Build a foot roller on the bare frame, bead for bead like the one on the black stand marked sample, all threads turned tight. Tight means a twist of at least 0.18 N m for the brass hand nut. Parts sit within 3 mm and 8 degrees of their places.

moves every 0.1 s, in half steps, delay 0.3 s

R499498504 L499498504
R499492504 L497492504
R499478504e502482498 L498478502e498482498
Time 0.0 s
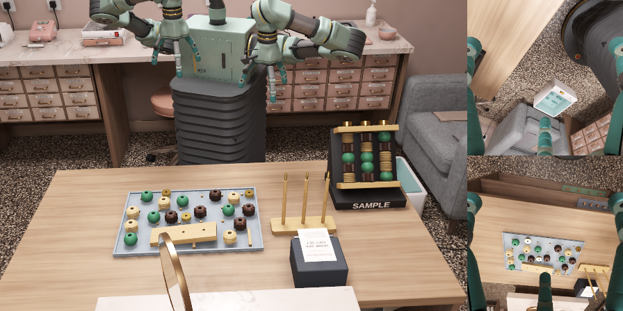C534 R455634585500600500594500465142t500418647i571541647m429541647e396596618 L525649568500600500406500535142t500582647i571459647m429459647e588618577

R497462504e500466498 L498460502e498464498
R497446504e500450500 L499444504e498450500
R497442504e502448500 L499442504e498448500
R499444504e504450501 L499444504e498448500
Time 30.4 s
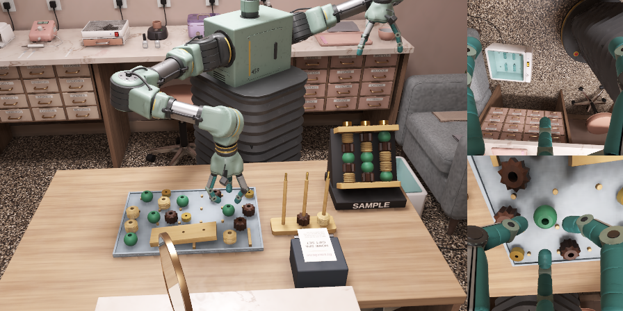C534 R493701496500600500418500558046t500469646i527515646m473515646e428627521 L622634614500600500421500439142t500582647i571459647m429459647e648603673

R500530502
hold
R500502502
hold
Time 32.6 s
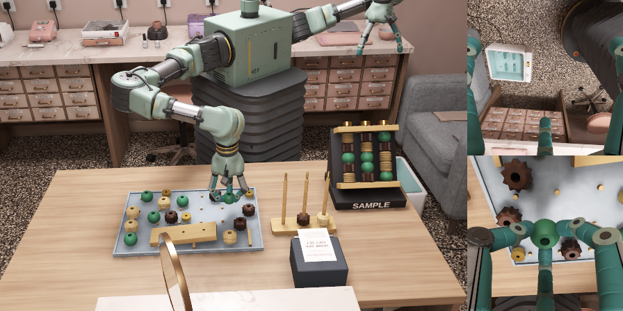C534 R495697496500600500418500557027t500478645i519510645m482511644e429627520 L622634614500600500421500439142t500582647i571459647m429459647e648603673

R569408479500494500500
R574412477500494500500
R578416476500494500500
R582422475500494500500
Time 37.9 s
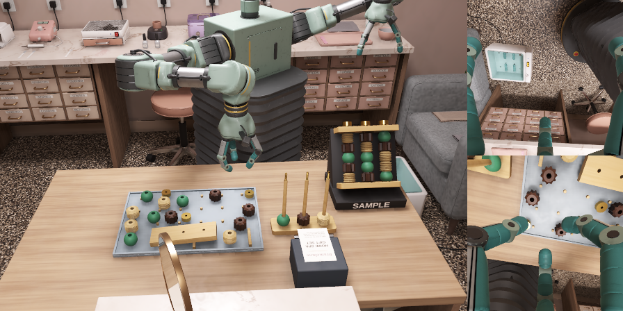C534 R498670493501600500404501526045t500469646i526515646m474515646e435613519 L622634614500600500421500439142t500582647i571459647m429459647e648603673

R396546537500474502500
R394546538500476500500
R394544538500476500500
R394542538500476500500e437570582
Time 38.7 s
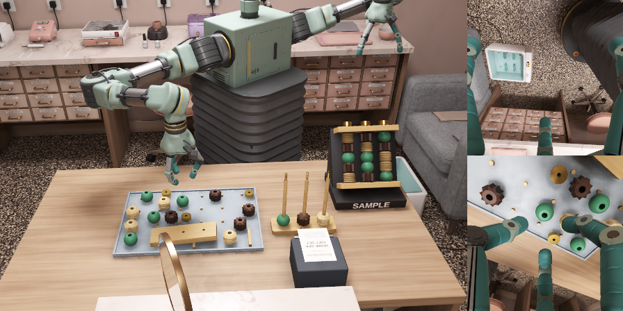C534 R458688506501600500400501494045t500469646i526515646m474515646e402637545 L622634614500600500421500439142t500582647i571459647m429459647e648603673

R407530534500486502500e469520583
R432520525500490500500e482518558
R464508513
hold
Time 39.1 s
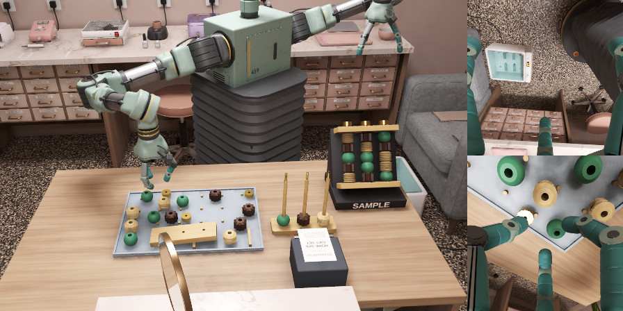C534 R438696513500600500402500481045t500469646i526515646m474515646e392646563 L622634614500600500421500439142t500582647i571459647m429459647e648603673

R500498502500500502500
hold
hold
hold
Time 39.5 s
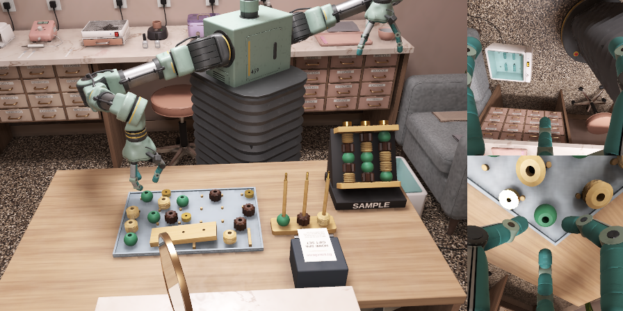C534 R431698515501600500403501478045t500469646i526515646m474515646e390649572 L622634614500600500421500439142t500582647i571459647m429459647e648603673

hold
R500514502
R500532502
R500546502
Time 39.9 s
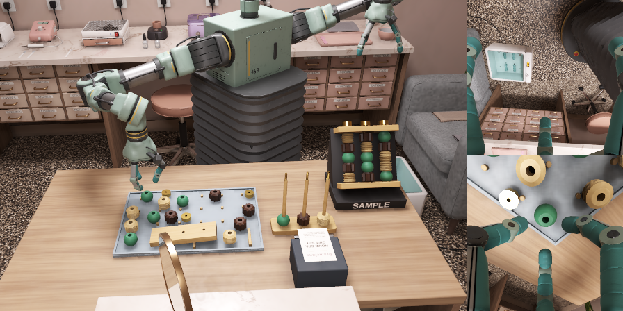C534 R431698515500600500403500478045t500469646i526515646m474515646e390649571 L622634614500600500421500439142t500582647i571459647m429459647e648603673

R500546502
R500542502e504520503
R500534502e504520503
R500522502
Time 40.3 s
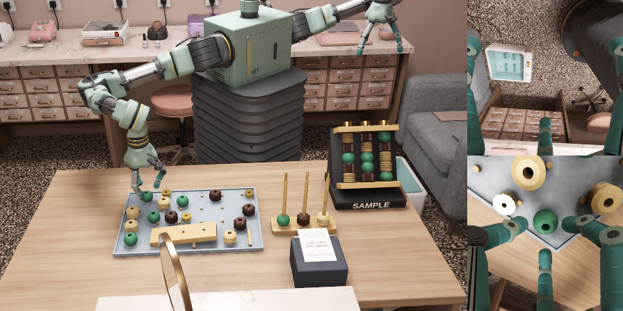C534 R431705515500600500403500478045t500469646i526515646m474515646e390650572 L622634614500600500421500439142t500582647i571459647m429459647e648603673

hold
hold
hold
R500498502t500504500i497499500m503498500
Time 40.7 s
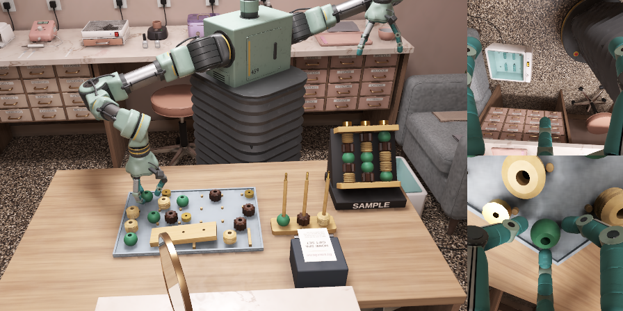C534 R431711515500600500403500478045t500469646i526515646m474515646e390653573 L622634614500600500421500439142t500582647i571459647m429459647e648603673

Rt500511500i491495500m509495500
Rt500507498i491495497m509494497
R500496502t500501500i499499500m502499500
Rt500506498i494496497m507496497
R499498504t500519493i480488490m521489490
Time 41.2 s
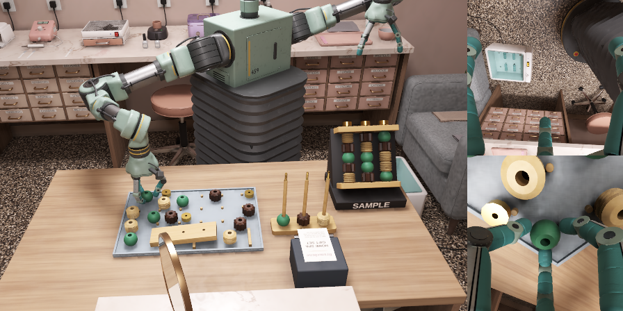C534 R431711515500600500403500478033t500476647i521513646m478513647e390653573 L622634614500600500421500439142t500582647i571459647m429459647e648603673

R499498504t500528485i468481478m532482478
R500494502t500529483i466480475m534480474
R500488502m533480475
R500478502
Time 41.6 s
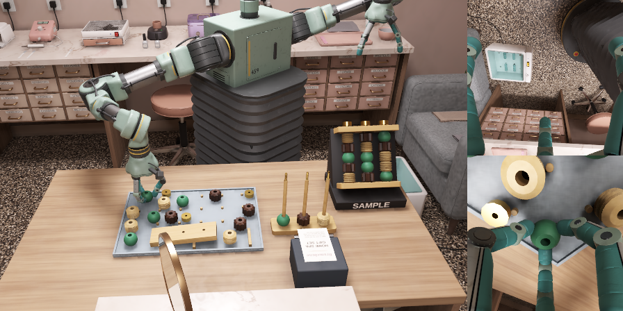C534 R431711515500600500403500478028t500478646i520511645m481512646e390653573 L622634614500600500421500439142t500582647i571459647m429459647e648603673

R502452502t500527484
R508426499500502500500e500474482
R531408494500506500500e510468457
R558404486500512500500e519468434
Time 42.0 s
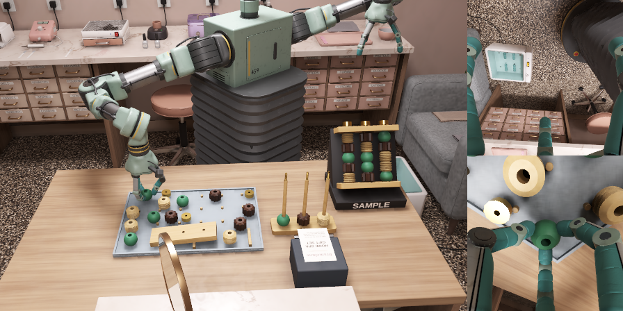C534 R431709515500600500403500478027t500479645i519512645m481511645e390653573 L622634614500600500421500439142t500582647i571459647m429459647e648603673

R584412479500516500500
R596424472500518500500
R605434472502518500500
R609440472500520500500
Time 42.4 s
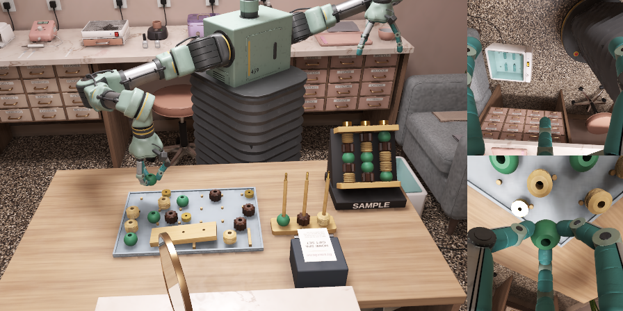C534 R438692513500600500402500483027t500479645i519511645m481511645e391647567 L622634614500600500421500439142t500582647i571459647m429459647e648603673

R611444472500522500500
R611448472500524500500
R613450473500524498500
R615454473500524498500
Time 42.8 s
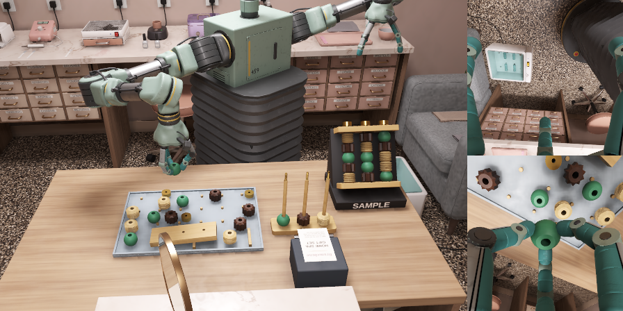C534 R458680508500600500400500495027t500479645i519511645m481511645e400638548 L622634614500600500421500439142t500582647i571459647m429459647e648603673

R615456471498524498500
R615458469498524500500e597438434
R615460469500524500500e603442441
R615462469500524500500e608448448
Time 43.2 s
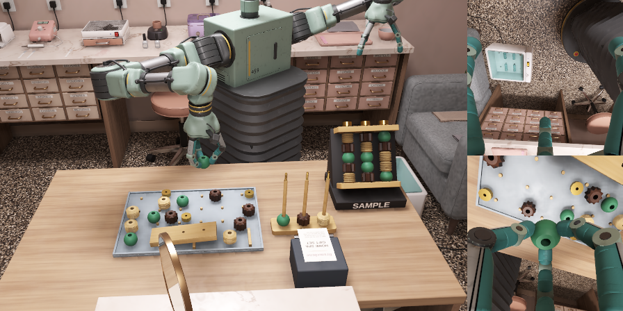C534 R480672502500600501401500511027t500479645i519512645m481511645e414624531 L622634614500600500421500439142t500582647i571459647m429459647e648603673

R617464469498522498500
R617466469498522498500
R617468471500520498500
R617470469500520500500
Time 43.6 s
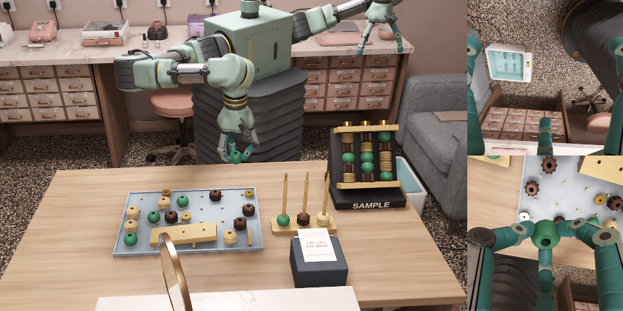C534 R502665495499600501404499527027t500479645i519512645m481511645e434613520 L622634614500600500421500439142t500582647i571459647m429459647e648603673

R619474469498518500500
R617478469498518500500
R604486474498514498500
R585494479498510498500
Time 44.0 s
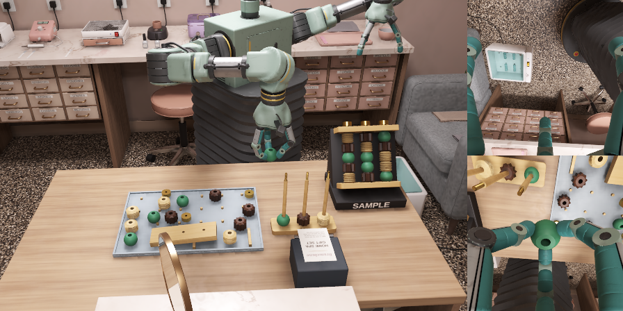C534 R525659489499600501408499540027t500479645i519512645m481511645e456607513 L622634614500600500421500439142t500582647i571459647m429459647e648603673

R552498487498506498500
hold
hold
hold
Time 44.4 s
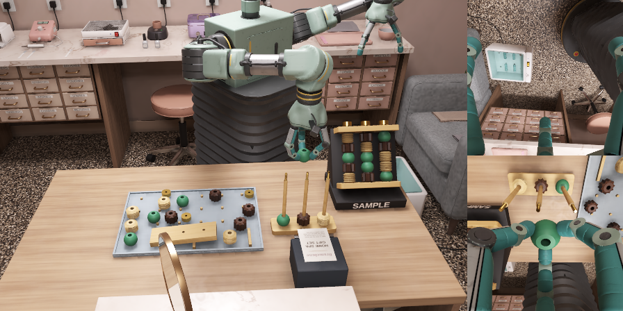C534 R545658484500600501412499547027t500479645i519512645m481511645e478605512 L622634614500600500421500439142t500582647i571459647m429459647e648603673

hold
hold
R499520496i468479476
R499540490
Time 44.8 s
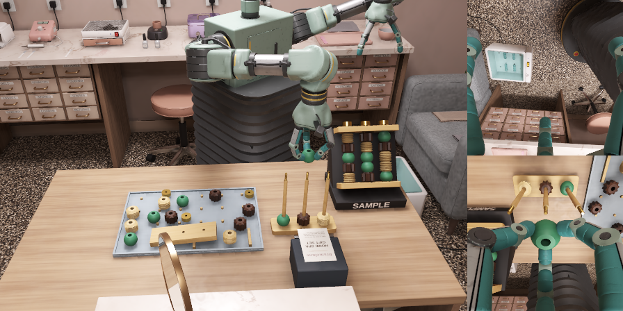C534 R546657484500600500412500548027t500479645i519512645m481511645e481605512 L622634614500600500421500439142t500582647i571459647m429459647e648603673

R497552492
R499546496
R498542502
R498542502
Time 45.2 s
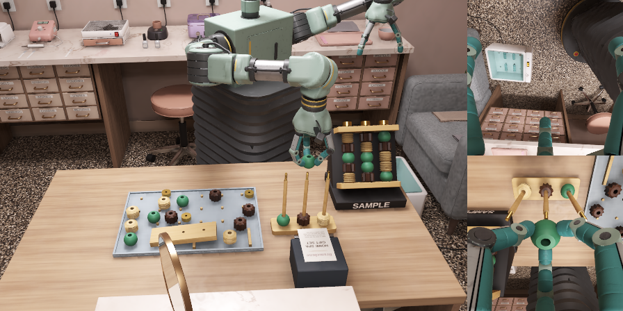C534 R546663482500600500412500548027t500479645i519511645m481511645e481607511 L622634614500600500421500439142t500582647i571459647m429459647e648603673

R498546502
R498554502
R498566502
R498576502
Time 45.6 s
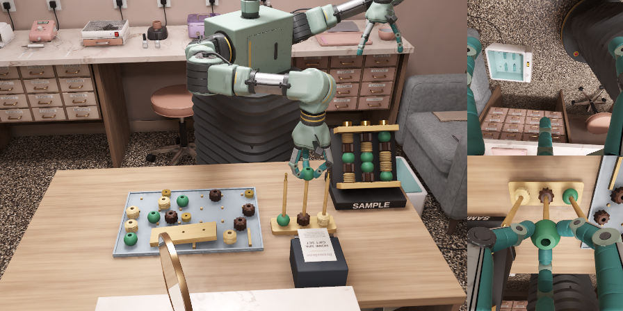C534 R546671482500600500412500548027t500479645i519511645m481511645e481612510 L622634614500600500421500439142t500582647i571459647m429459647e648603673

R498576502
R498566502
R498540502
R498516502
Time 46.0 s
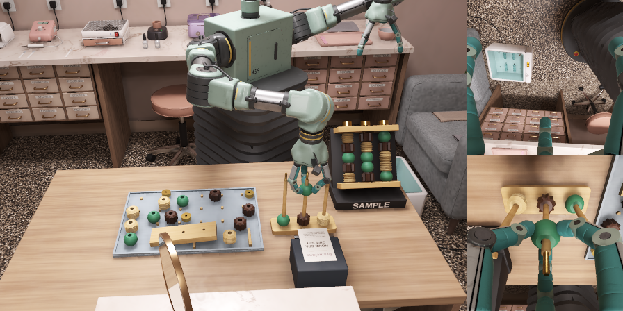C534 R546685482500600500412500548027t500479645i519511645m481511645e480620509 L622634614500600500421500439142t500582647i571459647m429459647e648603673

hold
hold
R498496502500500502500t500521490i475483484m526484483
R498494502t500507497i491494496m510494496
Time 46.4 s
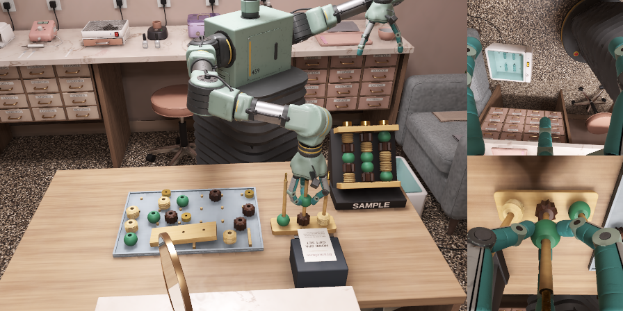C534 R546692482500600500412500548027t500479645i519511645m481511645e480625508 L622634614500600500421500439142t500582647i571459647m429459647e648603673

R500492502t500499500i501500500m499500500
R500492502t500498500i501501500m498501500
R498490502t500498500i502502500m498502500
R498482502t500497500i503502500m497502500
R498456502t500495500i504502500m495503500
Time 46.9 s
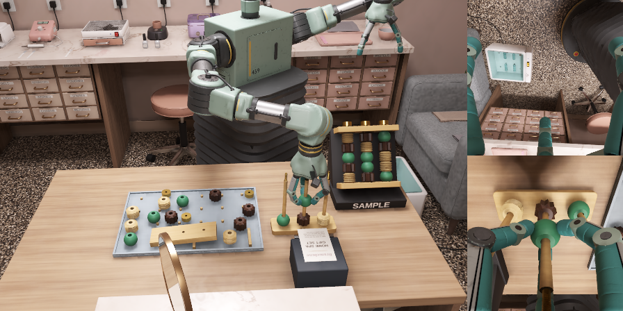C534 R546692482499600500412499548030t500477646i520512646m480512646e481625508 L622634614500600500421500439142t500582647i571459647m429459647e648603673

R498426502t500495500i504502500
R498396502t500496501i503501501
R497382504i502501501m498501501
R489382509
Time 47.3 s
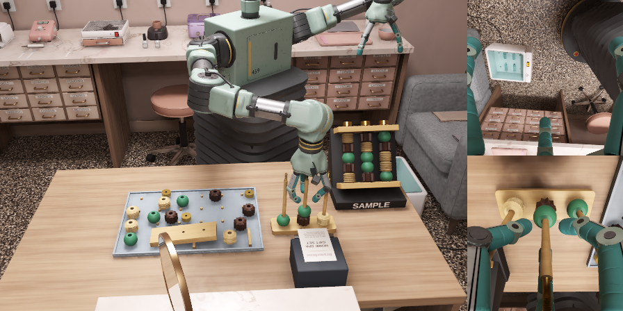C534 R546689482499600500412499548038t500473646i523514646m477514646e481623508 L622634614500600500421500439142t500582647i571459647m429459647e648603673

R474396517
R443430531i501500500
R413466545
R396504553
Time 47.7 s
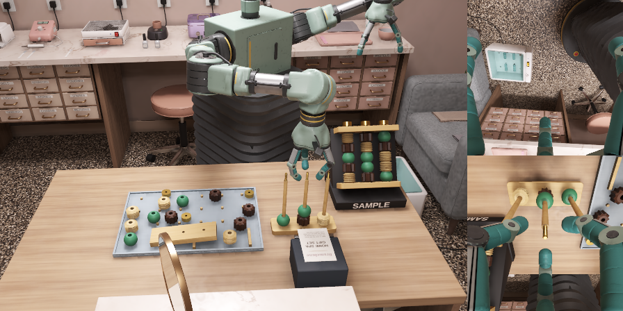C534 R545668482500600500412500548045t500469647i526515647m474516647e480611510 L622634614500600500421500439142t500582647i571459647m429459647e648603673

R392528554
R396546553
R400556553
R404562552
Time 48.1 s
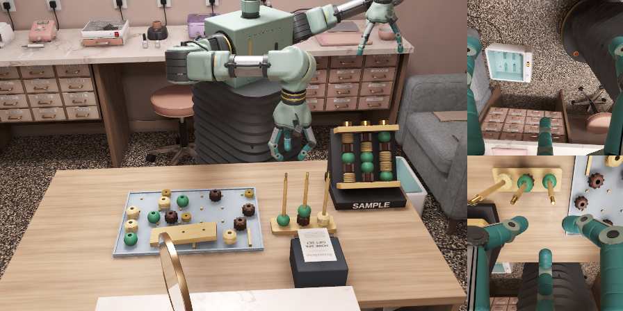C534 R532660490500600500412500548046t500469647i527515647m473516647e465606512 L622634614500600500421500439142t500582647i571459647m429459647e648603673

R407566550
R411570549
R411576547
R415578545
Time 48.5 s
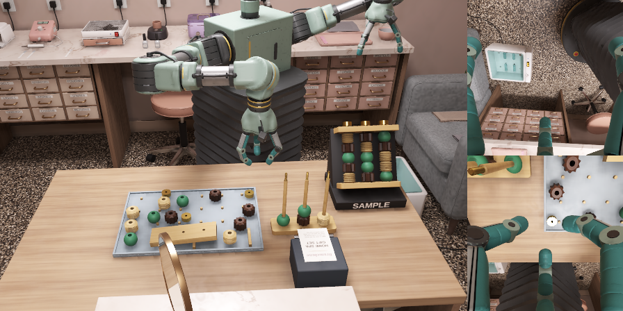C534 R512670499500600500412500548046t500469647i527515647m473516647e444614515 L622634614500600500421500439142t500582647i571459647m429459647e648603673

R417580546
R426574543
R437564536
R461538521
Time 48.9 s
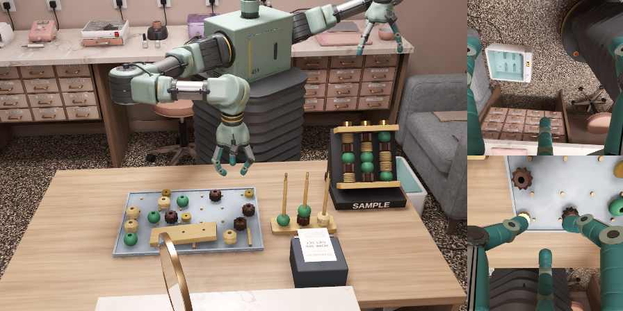C534 R495685508500600500412500548046t500469647i527515647m473516647e427624522 L622634614500600500421500439142t500582647i571459647m429459647e648603673

R483516510
hold
hold
hold
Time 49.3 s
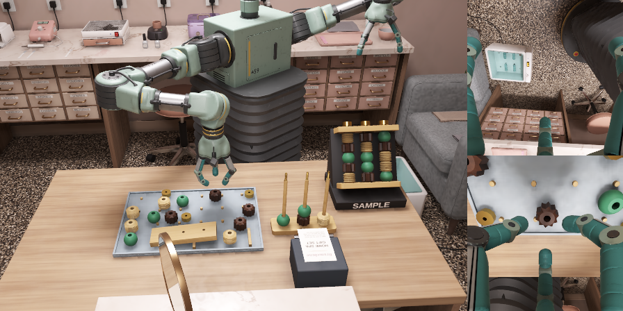C534 R483697514500600500412500548046t500469647i527515647m473516647e416630530 L622634614500600500421500439142t500582647i571459647m429459647e648603673

R502514502
R502532500
R500546500
R500546500
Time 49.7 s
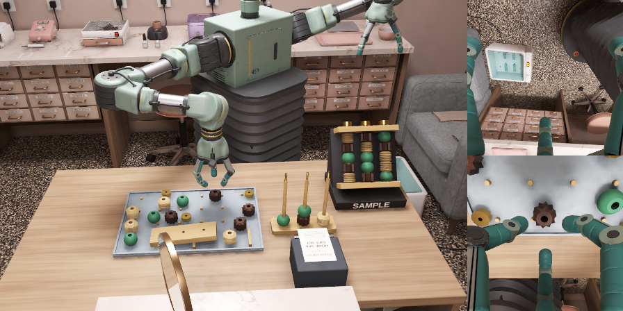C534 R483698514499600500412499548046t500469647i527515647m473516647e415630530 L622634614500600500421500439142t500582647i571459647m429459647e648603673

R500542502
R499536504
R499522504498500498500
R500508502
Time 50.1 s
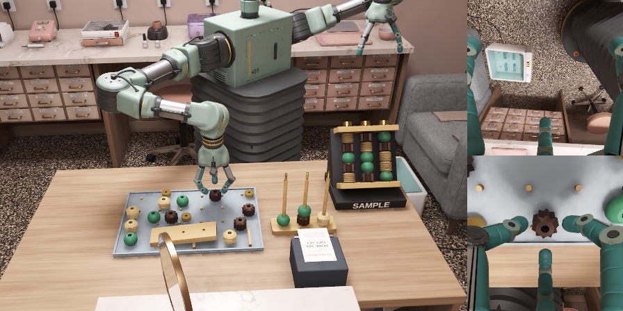C534 R483706514499600500412499548046t500469647i527515647m473516647e416632529 L622634614500600500421500439142t500582647i571459647m429459647e648603673

hold
hold
R500498502t500505500i496498500m504497500
R500500502m505497500
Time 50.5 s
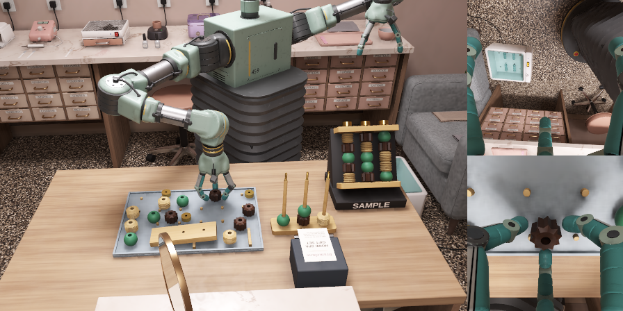C534 R483711514500600500412500548046t500469647i527515647m473516647e417633529 L622634614500600500421500439142t500582647i571459647m429459647e648603673

R500498502t500506500i496498500m505497500
Rt500506500i496498500m505497500
Ri496498500m504497500
Rt500501500i499500500m501499500
R498494502t500509496i488493495m512493494
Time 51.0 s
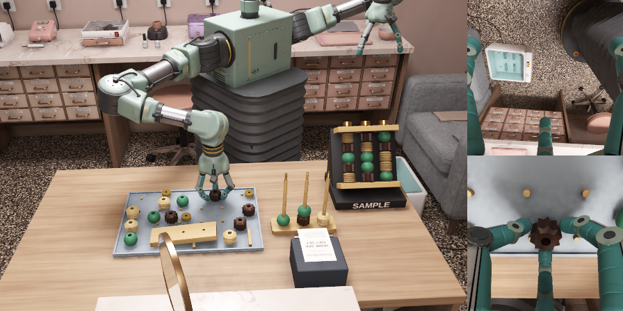C534 R483711514500600500412500548036t500475647i524513647m477513647e417633529 L622634614500600500421500439142t500582647i571459647m429459647e648603673

R498486502t500517492i479488489m522488488
R500460502t500518491i478487488m522487487
R504432501t500516493i480488489m521489489
R519410494m520489489
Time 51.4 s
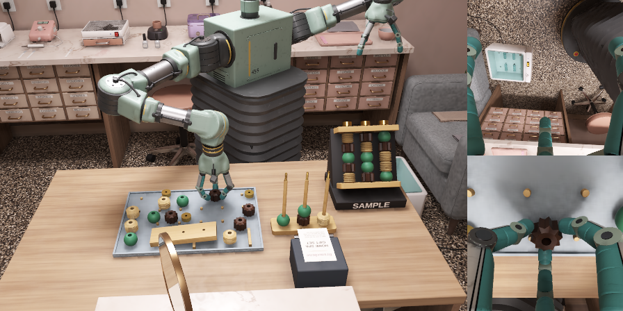C534 R483711514500600500412500548032t500477647i522513647m479512647e417633529 L622634614500600500421500439142t500582647i571459647m429459647e648603673

R536400487m521489489e533466476
R557402479t500516493
R572410473
R583420471
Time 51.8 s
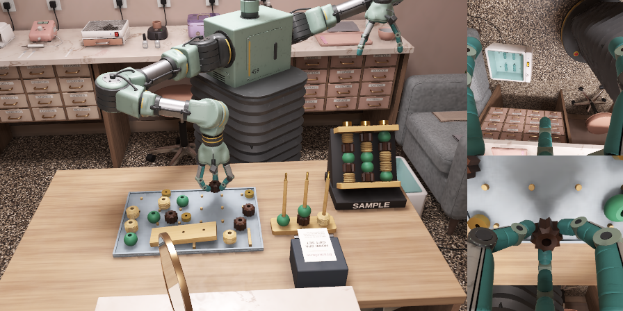C534 R484700514500600500412501548029t500479646i521512646m480511646e416631529 L622634614500600500421500439142t500582647i571459647m429459647e648603673

R587426467
R589430465
R591434466
R594440464
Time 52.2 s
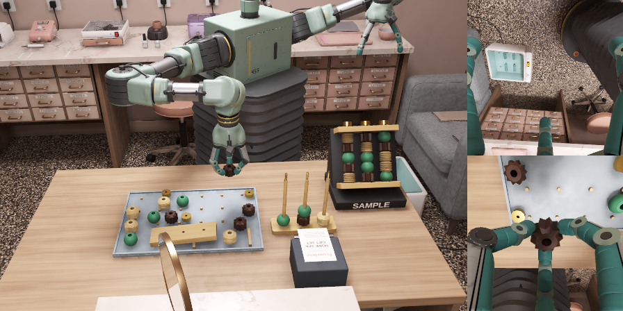C534 R497683509500600500412500548029t500479646i521512646m480511646e428623521 L622634614500600500421500439142t500582647i571459647m429459647e648603673

R596444464
R598448463
R600450463
R600456461
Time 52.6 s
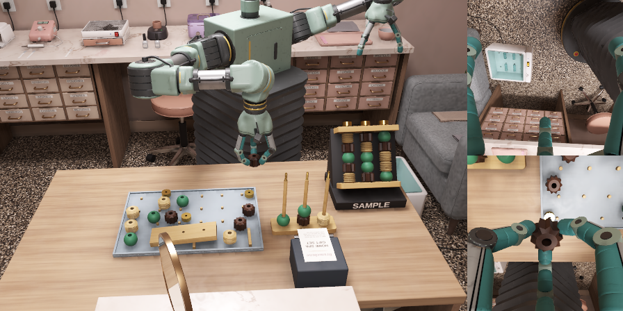C534 R515671502500600500412500548029t500479646i521512646m480511646e445615514 L622634614500600500421500439142t500582647i571459647m429459647e648603673

R602460461
R602468459
R602474459
R592486464
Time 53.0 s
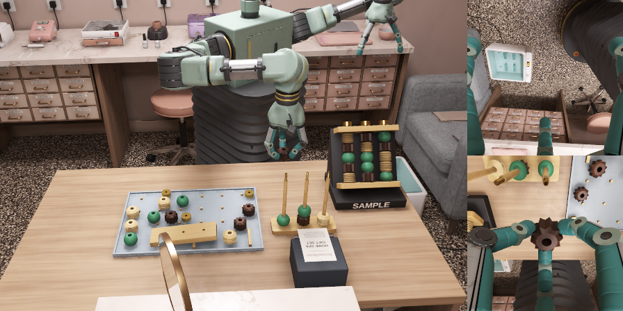C534 R534662494500600500412500548029t500479646i521512646m480511646e466608511 L622634614500600500421500439142t500582647i571459647m429459647e648603673

R577494470
R545498482
R517498494
hold
